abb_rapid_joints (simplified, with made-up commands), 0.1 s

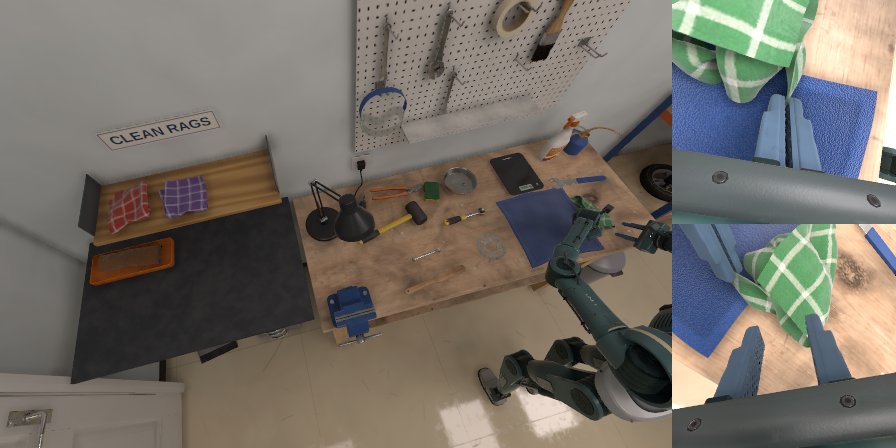R joints 75 71 -102 130 -159 54 -149, 459 -253 73, 71 9 -70, 59 -61 53, 36. L joints 67 -4 -84 53 89 -52 -41, 509 -175 10, 1 -59 -81, -100 -1 -1, 2. Torso joints 473. Base. Camera 169 933 1218, 47 -8 -88, -24 -97 -4
T_ROB_R: MoveAbsJ [74.6,71.0,-102.4,129.8,-158.9,53.8,-149.3], v10, fine, tool0;
T_ROB_R: g_MoveTo 36.0;
T_ROB_L: MoveAbsJ [66.7,-4.0,-84.2,53.3,89.5,-52.3,-41.2], v10, fine, tool0;
T_ROB_L: g_MoveTo 1.9;
Set_torso [473.5];
Set_base [0.0,0.0,0.0];

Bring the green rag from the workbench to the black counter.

T_ROB_R: MoveAbsJ [73.8,72.0,-102.5,129.1,-160.6,50.3,-149.3], v40, fine, tool0;
T_ROB_L: g_MoveTo 0.1;
